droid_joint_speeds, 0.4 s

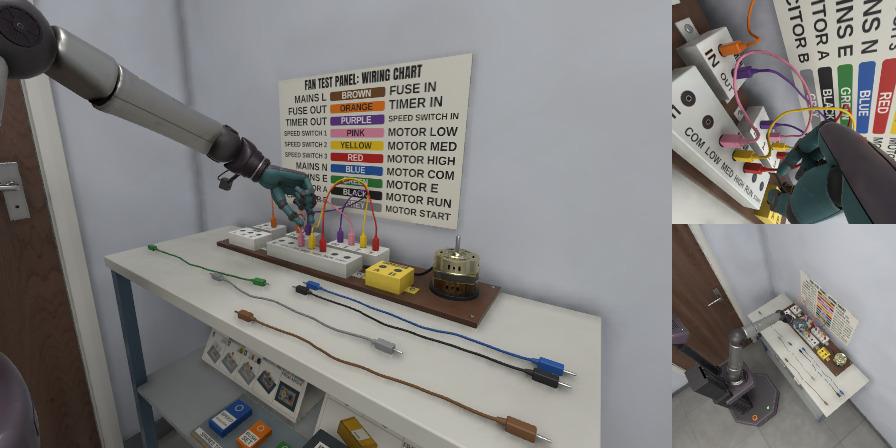R joints -12 27 -3 85 -58 47 35, 647 -45 122, -3 -64 -77, 100 -8 3, 8, tips 15 31 124, 15 63 125, 6 44 75, -10 40 66, -22 39 59. Torso joints 535. Base. Camera 107 -543 302, 77 59 -25, 60 -80 0

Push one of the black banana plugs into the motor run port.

[1.06, -0.30, 0.57, 0.34, 1.56, -0.57, -1.11, 0.92, 0.000, 0.000, 0.000, 0.000, 0.000, 0.000, 0.000, 0.000, 0.000, 0.000, 0.000, 0.000, 0.000, 0.000, 0.000, 0.000, 0.000, 0.000, 0.000]
